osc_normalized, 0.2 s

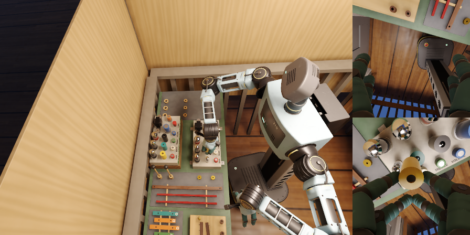R 388 -49 999, -1 -1 -100, -70 -71 1, 26, tips 19 -21 131, 19 21 131, -19 8 127, -19 -5 127. L 341 301 1119, 0 0 -100, 0 -100 0, 112, tips 19 66 131, 19 -66 131, -19 -66 131, -19 66 131. Base. Camera 534 432 2176, 0 -53 -85, -97 19 -12

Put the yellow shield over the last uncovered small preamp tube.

[0.025, 0.093, -0.059, 0.000, 0.000, 0.000, 0.80, 0.000, 0.000, 0.000, 0.000, 0.000, 0.000, 0.000, 0.000, 0.000, 0.000, 0.000, 0.000, 0.001, 0.004, -0.001, 0.000, 0.000, 0.000, -1.00, 0.000, 0.000, 0.000, 0.000, 0.000, 0.000, 0.000, 0.000, 0.000, 0.000, 0.000, 0.000, 0.000, 0.000, 0.000]
